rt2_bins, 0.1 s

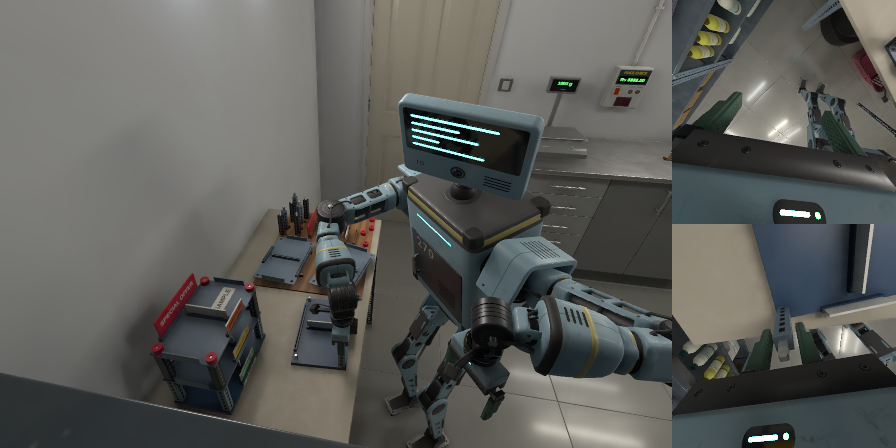R 436 59 109, 0 0 -100, -48 -88 0, 32. L 286 392 317, 0 0 -100, 0 -100 0, 110. Base. Camera 694 672 1032, -30 -76 -58, -93 37 0

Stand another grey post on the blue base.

0 128 127 140 128 128 128 180 128 128 128 128 128 128 0 128 128 128
